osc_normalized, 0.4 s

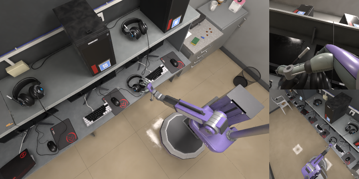R 219 -684 108, 45 -86 -24, -13 -33 94, 65, tips 84 -15 96, 21 64 123, 4 64 123, -13 105 119, -35 108 94. Camera 665 -176 1603, -22 -31 -92, -81 59 0

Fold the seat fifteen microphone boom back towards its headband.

[0.162, -0.132, -0.077, 0.055, 0.018, -0.011, -0.39, 0.000, 0.000, 0.000, 0.000, 0.000, 0.000, 0.000, 0.000, 0.000, 0.000, 0.000, 0.000, 0.000, 0.000, 0.000]
